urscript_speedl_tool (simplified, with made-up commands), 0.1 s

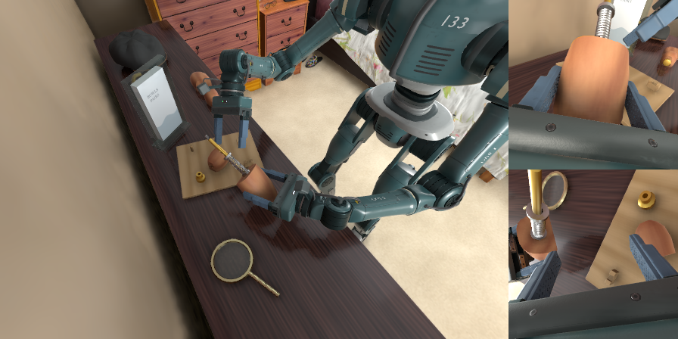R -92 512 473, -10 73 -67, -77 37 52, 86. L -21 548 357, -88 9 47, 48 4 88, 75. Camera 1520, -4 81 59, 100 5 0

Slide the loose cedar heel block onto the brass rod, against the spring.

right: speedl(in_tool([-0.033, 0.141, -0.002, -0.65, -0.34, -0.72]), a=5)
right: rq_move(55)
left: speedl(in_tool([0.000, 0.000, 0.000, 0.00, 0.00, 0.00]), a=5)
left: rq_move(109)
